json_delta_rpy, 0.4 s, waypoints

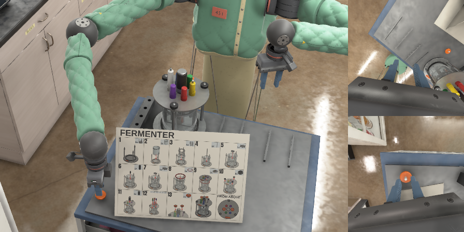R 1011 -271 62, 0 0 -100, -98 -22 0, 26. L 588 213 289, 0 0 -100, 46 -89 0, 40. Base. Camera 1897 184 1304, -71 -17 -68, -25 97 2

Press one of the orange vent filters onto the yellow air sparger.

{"right": {"position": {"x": -0.1, "y": 0.3, "z": -19.2}}, "left": {"position": {"x": 0.7, "y": -0.1, "z": -0.4}, "rotation": {"roll": 0.1, "pitch": 0.0, "yaw": 0.0}}}
